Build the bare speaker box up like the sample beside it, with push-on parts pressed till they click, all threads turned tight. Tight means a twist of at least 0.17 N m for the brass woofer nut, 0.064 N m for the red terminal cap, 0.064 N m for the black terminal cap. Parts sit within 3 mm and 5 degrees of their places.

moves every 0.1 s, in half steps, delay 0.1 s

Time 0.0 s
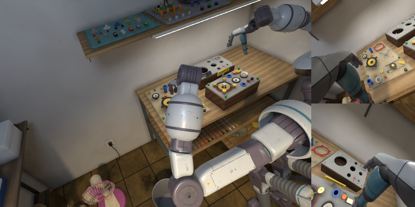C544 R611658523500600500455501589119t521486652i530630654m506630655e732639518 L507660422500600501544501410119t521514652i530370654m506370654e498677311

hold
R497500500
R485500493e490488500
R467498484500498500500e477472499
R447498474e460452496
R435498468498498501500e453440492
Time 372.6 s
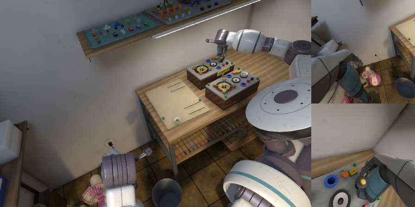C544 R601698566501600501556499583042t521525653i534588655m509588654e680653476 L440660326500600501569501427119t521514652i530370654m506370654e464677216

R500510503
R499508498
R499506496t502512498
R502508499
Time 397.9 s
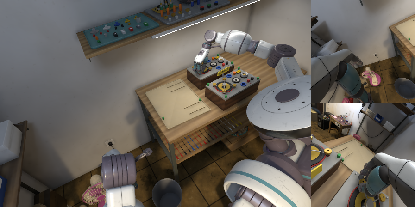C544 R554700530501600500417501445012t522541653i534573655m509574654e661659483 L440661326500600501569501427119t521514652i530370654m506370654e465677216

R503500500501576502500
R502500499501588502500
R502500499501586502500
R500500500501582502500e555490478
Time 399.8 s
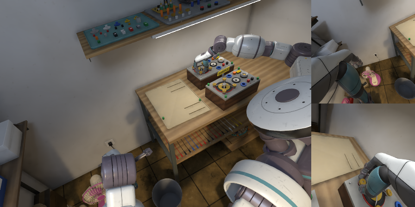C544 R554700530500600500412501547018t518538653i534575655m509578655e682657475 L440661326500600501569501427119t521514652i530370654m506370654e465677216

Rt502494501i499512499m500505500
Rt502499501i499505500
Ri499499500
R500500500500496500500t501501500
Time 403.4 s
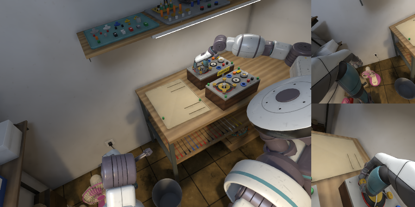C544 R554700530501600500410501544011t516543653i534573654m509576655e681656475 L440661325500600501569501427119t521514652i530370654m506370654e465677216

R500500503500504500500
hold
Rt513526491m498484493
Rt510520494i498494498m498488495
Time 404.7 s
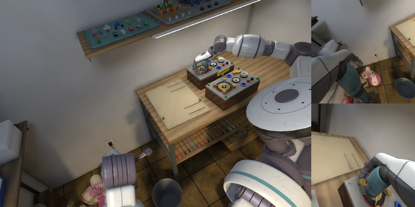C544 R554700530501600500412501547024t516536653i535579654m510582656e682655475 L440661326500600501569501427119t521514652i530370654m506370654e465677216

Rt504497500i499503500
Ri499499500
R500500500500496500500t501501500
R500500500500470500500
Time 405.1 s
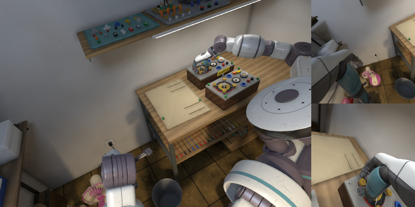C544 R554700530501600500412501547032t521532653i534584654m509584655e682655475 L440661326500600501569501427119t521514652i530370654m506370654e465677216

R501502502500440500500
R501502502499426498500
R500500503497420500500
R500500503498418501500e445502522
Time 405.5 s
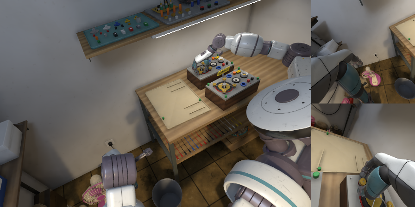C544 R554700530501600500400501507031t521532653i534584654m509584655e679657477 L440661326499600501569501427119t521514652i530370654m506370654e465677216

R498500501498412501500
R498498501499412498500
R497502502499440498500
hold
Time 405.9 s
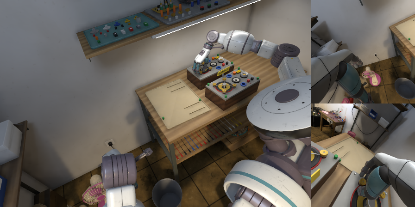C544 R554700530500600501414500449031t521532653i534584654m509584655e665658482 L440661326499600501569501427119t521514652i530370654m506370654e465677216

R502500499499496498500
Rt500501500i500499500m500498500
Rt500504500i500496500m500495500
R498500501m500495500
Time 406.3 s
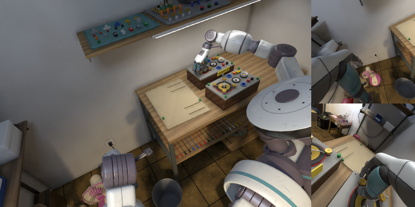C544 R554700530500600500417500445030t521533653i534583654m509583655e661658483 L440660326499600501569501427119t521514652i530370654m506370654e465677216

Rt500504500i500496500m500495500
Rt500504500i500496500m500495500
Ri500496500m500495500
Rt500504500i500496500m500494500
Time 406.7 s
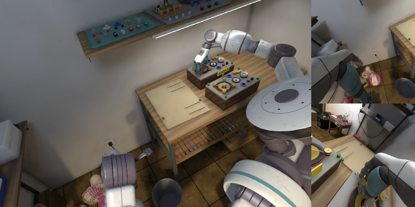C544 R554700530501600500417501445019t521538653i534578654m509577655e661658483 L440661326500600501569501427119t521514652i530370654m506370654e465677216

Rt500504500i500496500m500499499
Rt500501500i500501500m500500499
Rt501508498i499497499m499495498
Rt502517494i498492497m499490496
Rm499489496
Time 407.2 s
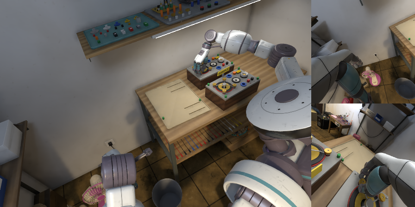C544 R554700530501600500417501445016t521540653i534577655m509576655e661658483 L440661326500600501569501427119t521514652i530370654m506370654e465677216

R500500500500506500500i499491497
R500500500500540500500t502518494i499490497m500489496e541490488
R502500499500576500500t502521493i499490497m500488495
R503500498501588502500t503523492i498489497m499487495
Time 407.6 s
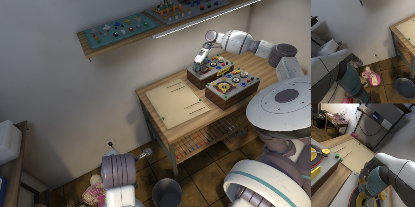C544 R554700530501600500411501454013t521541652i534575654m509574654e664658482 L440661326500600501569501427119t521514652i530370654m506370654e465677216

R502500499501586502500t506523492
R499500498501582502500t509523492m498485493
R499500496501580502500t510522493i497489496m500488495e543488481 Le498500501
R499498496503572500500
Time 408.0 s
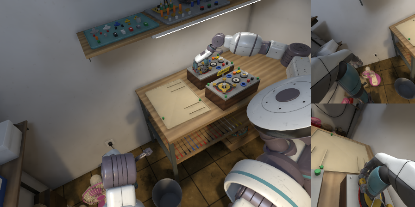C544 R554701530501600499401502515010t515543652i535574654m508572654e678657477 L440661326500600501569501427119t521514652i530370654m506370654e465677216

R499498498503546500500
R498498501501518502500t511522492m499485493
hold
Rt513523492
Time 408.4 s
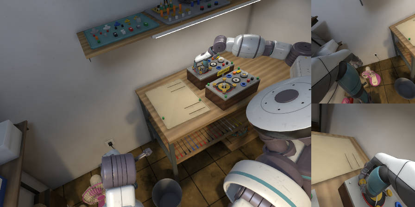C544 R554700530501600500412501547011t515542652i534573654m510575655e682655475 L440661326500600501569501427119t521514652i530370654m506370654e465677216

Rt510518495i498493497m499489495
Rt503506499i499498499m500496499
Rt499500500i501500500m500501500
Rt500499500i500501500
Rm500501500
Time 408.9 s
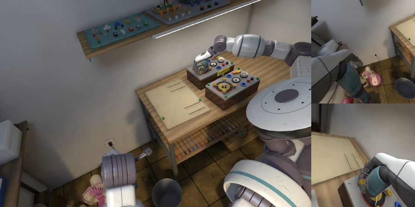C544 R554700530500600500412500547014t515541652i535574654m510575655e682655475 L440661326500600501569501427119t521514652i530370654m506370654e465677216

Rt501500500i499501500m500501500
Rt501498500i500502500m500503500
Rt503493500i500507500m500508499
Rt505490500i499510500m500508499
Rt505494500i499506500m499505499
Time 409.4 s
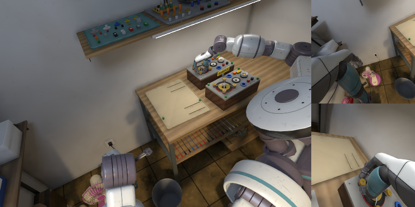C544 R554700530500600500412500547024t517536652i535579654m510581655e682655475 L440661326500600501569501427119t521514652i530370654m506370654e465677216

Rt503498501
hold
hold
R502492499t501500500
R502480499t501500500
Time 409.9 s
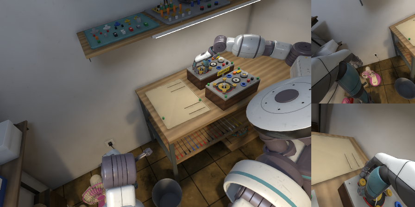C544 R554700530500600500412501547031t520532653i534584654m509584654e682655475 L440661326500600501569501427119t521514652i530370654m506370654e465677216

R500468500
R501464504
R508466521500494500500
R515472546500486500500
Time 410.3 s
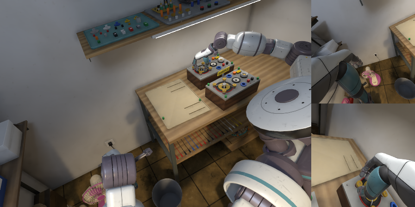C544 R554693531500600500412500547032t521532653i534584654m509584654e682654475 L440661326500600501569501427119t521514652i530370654m506370654e465677216

R526484575500478500500e479490508
R534492596500472500500
R539498602500470500500
R535510598500470500500
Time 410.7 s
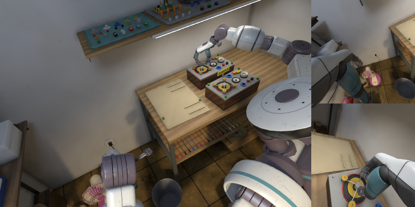C544 R560690547500600500405500531032t521532653i534584654m509584654e677653477 L440661326500600501569501427119t521514652i530370654m506370654e465677216

R526520570500480500500
R512526538500490500500
R505518514502496499500
R502506503502498499500
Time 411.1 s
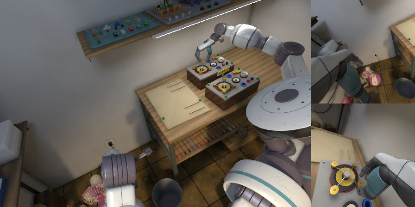C544 R564694560500600499402500518032t521532653i534584654m509584654e669655480 L440661326500600501569501427119t521514652i530370654m506370654e465677216

hold
hold
R500508500
R500514500502500499500
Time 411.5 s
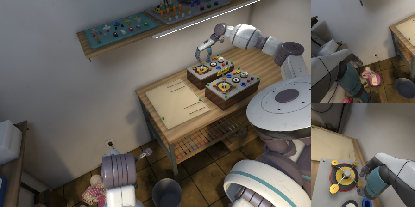C544 R565695560500600499402500518032t521532653i534584654m509584654e669655480 L440661326500600501569501427119t521514652i530370654m506370654e465677216

R501522502
R500524500e501500502
R500520500
R500512500
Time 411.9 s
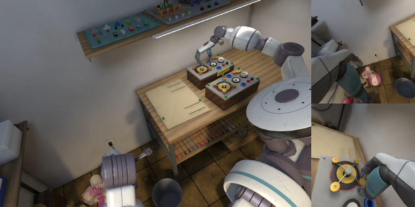C544 R565699560501600500402501518032t521532653i534584654m509584654e669656480 L440661326500600501569501427119t521514652i530370654m506370654e465677216

R500508500
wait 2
Rt500502500m500499500
Rt500505500i500497500m500495500
Rt500505500
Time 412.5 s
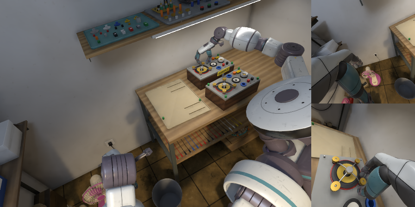C544 R565701560501600500402501518031t521532653i534584654m509584654e669657480 L440661326500600501569501427119t521514652i530370654m506370654e465677216

Rt500505500i500497500m500495500
Rt500504500i500497500m500495500
Rt500504500i500497500m500495500
Rt500504500i500497500m500495500
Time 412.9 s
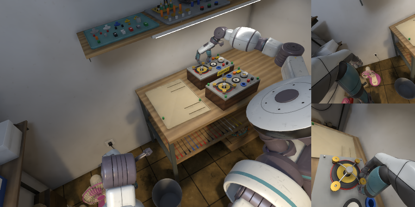C544 R565700560501600500402501518021t521538653i534580654m509578654e669657480 L440661326500600501569501427119t521514652i530370654m506370654e465677216

Rt500504500i500497501m500501500
Rt500499500i500497501
Ri500495500
Rt500505499i500498499m500496499
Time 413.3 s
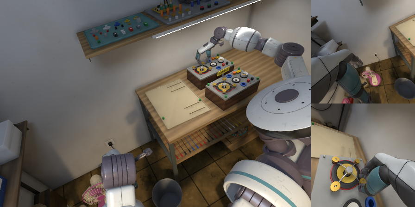C544 R565700560501600500402501518016t521541654i534577655m509577655e669657480 L440661326500600501569501427119t521514652i530370654m506370654e465677216

Rt501514496i499494497m500492497
R500500500500506500500i499495498
R500500500500532500500t501514496i499494498m500493498
R500498500500558500500t502516495i498493498m500492497
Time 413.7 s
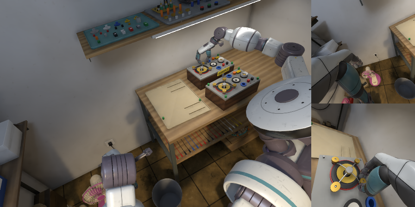C544 R565701560501600500402501522013t521542653i534576654m509576654e670657480 L440661326500600501569501427119t521514652i530370654m506370654e465677216

R499498498500572500500t502518494i498492497m499491496
R499500498501574502500t503519494i498491497m499490496e529486489
R499500498501574502500t503520493
R500498500502574499500t504521493i498491497m500490496
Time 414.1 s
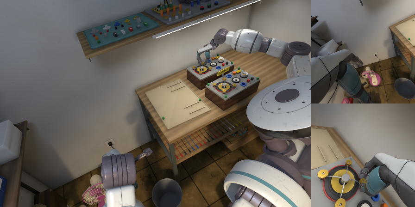C544 R564701560501600499426501567012t520543653i534575654m509576654e676655477 L440660326500600501569501427119t521514652i530370654m506370654e465677216

R498500501502578499500t505522492i498490497m500488495e484502509
R498498501503570500500t505523492e478516511 Le498502501
R500498503501542502500t505524491i498490496
Rt506524491m499487494
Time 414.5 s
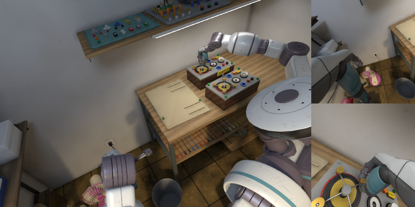C544 R564701560500600500467500594012t519543653i534575654m509576654e675655478 L440661326500600501569501427119t521514652i530370654m506370654e465677216

hold
Ri498491497
Rt504516495i498494498m499492497
Rt501504499i500499499m500498499
Rt500499500i500501500m500501500
hold
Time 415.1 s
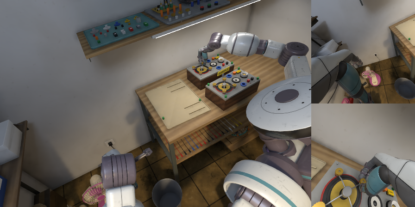C544 R564701560500600500469500595013t519542653i534575654m509576654e674656479 L440661326500600501569501427119t521514652i530370654m506370654e465677216

Ri500501500m500501500
Rt500500499m500501500
Rt500498500i500503500m500504500
Rt501492500i499509500m500507500
Rt502491500i499510500m500506500
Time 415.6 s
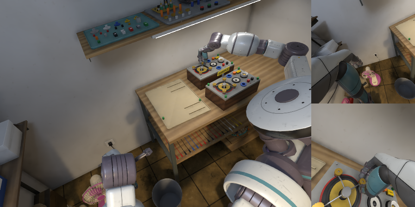C544 R564700560500600500470500595018t519539653i535577654m509578654e674656479 L440661326500600501569501427119t521514652i530370654m506370654e465677216

Rt502494500i499506501
Rt501498500i500500501
hold
R500500500499490498500
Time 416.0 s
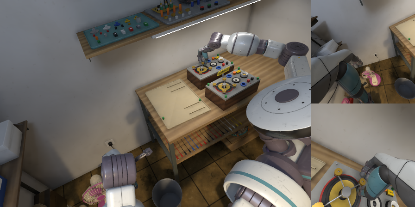C544 R564700560500600500470500595033t521532653i534586655m510584654e674656479 L440661326500600501569501427119t521514652i530370654m506370654e465677216

R502500499499460498500
R502502499500432500500
R504500502501422502500
R504500502498424501500
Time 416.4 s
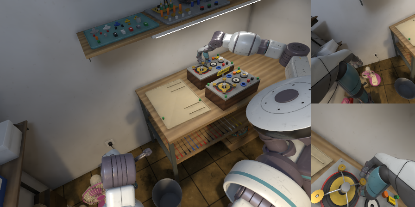C544 R564700560501600500446501584032t521532653i534584655m510584654e676657478 L440661326500600501569501427119t521514652i530370654m506370654e465677216

R502500503498424501500
R500500503498424501500e474506511
R500500503498424501500
R501500502498442501500
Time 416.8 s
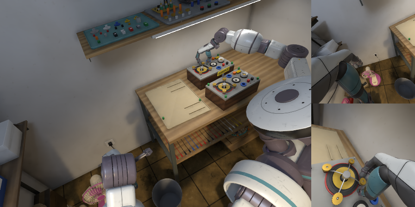C544 R565701560501600500409501542032t521532653i534584655m510584654e674659479 L440661326500600501569501427119t521514652i530370654m506370654e464677216

R500498500
R502500499498494501500
Ri500499500
R500500500500500500500t501504500i500495500m500496500
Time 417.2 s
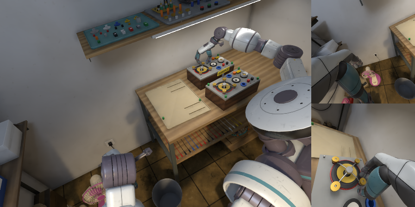C544 R565700560500600500402500518032t521532653i534584655m510584654e669660480 L440661326500600501569501427119t521514652i530370654m506370654e464677216

Rt501505500i500494500m500495500
Ri500494500m500495500
Rt500504500i500494500m500495500
Rt500503500i500494500m500495500
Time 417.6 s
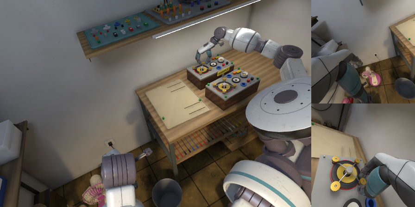C544 R565700560500600500402500518023t522536653i534578655m509580654e669660480 L440661326500600501569501427119t521514652i530370654m506370654e464677216

Rt500504500i500499500m500498500
Rt500504500m500500499
Rt500504500
Rt499500500i499497499m499498499
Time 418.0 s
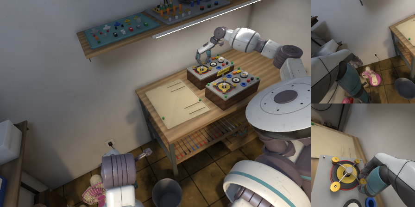C544 R564700560500600500402500518017t522540653i534576655m510577655e669660481 L440661326500600501569501427119t521514652i530370654m506370654e464677216

Rt500508498i498492498m499493498
Rt501516494i498487496m499488496
Rt502517494
R502500499500520500500t502519493i498488496
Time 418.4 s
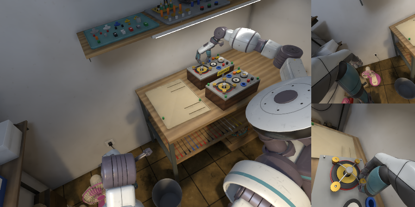C544 R564700560500600500402500518013t521542653i534574655m509575654e669660480 L440661326500600501569501427119t521514652i530370654m506370654e464677216

R502500499500550500500t501515495i498491497m500493497e532488490
R502498499500568500500t502516495i498490497
R502498499502574499500t504519494m499491497
R500500500502576499500t506521493i497489496m499488495
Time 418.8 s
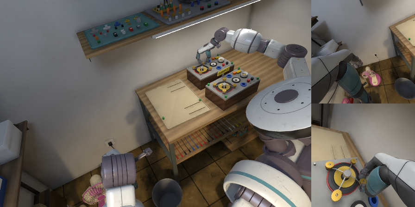C544 R564701560501600499411501546012t518543652i534573654m509576654e674659479 L440660326500600501569501427119t521514652i530370654m506370654e464677216

R501500502503580500500t508522493i497489496m499487495
R501500502503582500500t509523492i497488496m499486494
R501498502502576499500t510523492e475514510 Le500502500
R502498503500550500500
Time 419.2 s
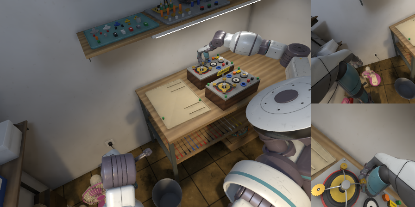C544 R564701559500600500449500586011t517543652i534572654m509577654e676658478 L440661325500600501569501427119t521514652i530370654m506370654e464677216

hold
R504498502t512524492
hold
Rt510518495i498492497m500489496
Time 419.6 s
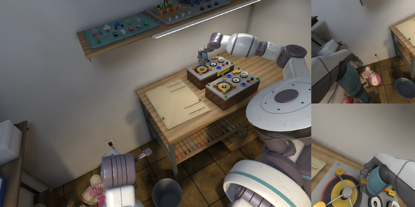C544 R564701560500600500469500595011t516543652i534571654m508576654e673660479 L440661326500600501569501427119t521514652i530370654m506370654e464677216

Rt503506499i499497499m500496499
Rt499500500i500501500m500501500
Rt500499500
Ri500501500
Rt501499500i499500500m500501500
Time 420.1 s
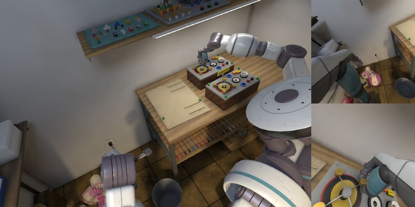C544 R564700560500600500469500595015t515540653i535574655m509578655e673660479 L440661326500600501569501427119t521514652i530370654m506370654e464677216

Rt500498499i499501499m500503500
Rt502493500i499507499m500507500
R499500498500500500500t504492501i499510499
Rt504494501i499510499
